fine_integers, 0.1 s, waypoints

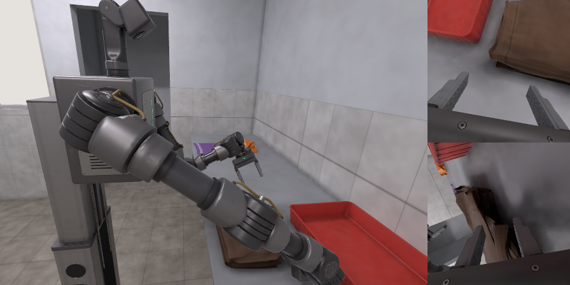R 612 -149 44, -3 88 -47, -2 -47 -88, 44. L 585 171 170, 36 -46 -81, -93 -8 -37, 90. Base. Camera 233 -693 638, 16 94 -30, 99 -16 4
61239,-14888,4356,-20597,37,386,4355,58529,17080,16998,20594,-20813,9352,8978,0,0,0

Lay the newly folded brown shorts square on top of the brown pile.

61282,-14511,4441,-20591,33,388,4355,58547,17132,16948,20584,-20864,9345,8978,56,0,3
